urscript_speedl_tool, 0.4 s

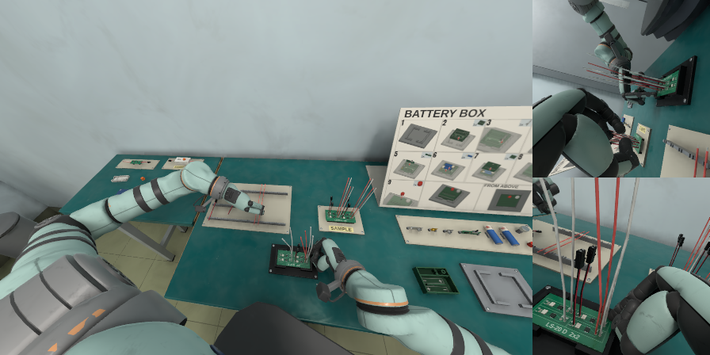R 75 507 164, -52 84 18, 21 -8 98, 0, tips 18 37 68, 14 42 105, 5 37 63. L -57 443 270, 61 79 13, -67 41 62, 2, tips 14 -29 90, 16 -50 91, 5 -37 62. Base. Head 29 39. Camera 532, -7 75 66, 100 9 0

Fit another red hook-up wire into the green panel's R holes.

speedl(in_tool([0.001, 0.000, 0.000, 0.00, 0.00, 0.00]), a=5) # right
rq_move(255) # right
set_thumb([0.000, 0.000, 0.000]) # right
set_index([0.000, 0.002, 0.002]) # right
set_middle([0.000, 0.000, 0.000]) # right
speedl(in_tool([-0.050, 0.066, 0.022, -0.36, 0.65, -0.71]), a=5) # left
rq_move(251) # left
set_thumb([0.000, 0.000, 0.000]) # left
set_index([0.000, 0.000, 0.000]) # left
set_middle([0.000, 0.000, 0.000]) # left
set_base([0.000, 0.000, 0.000])
set_head([0.00, 0.00])
